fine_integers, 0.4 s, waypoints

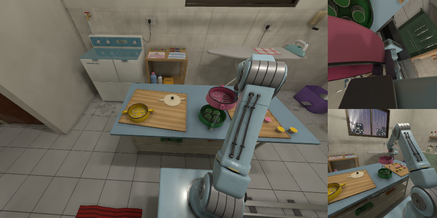R 513 -223 220, -48 12 -87, -50 -85 15, 6. Base. Camera 19 188 675, 67 3 -74, 4 -100 0
51339,-22340,22031,29010,-8424,-7912,590,0,0,0

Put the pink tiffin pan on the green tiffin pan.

51413,-22184,14949,29448,-7913,-7947,14,2,-25,0
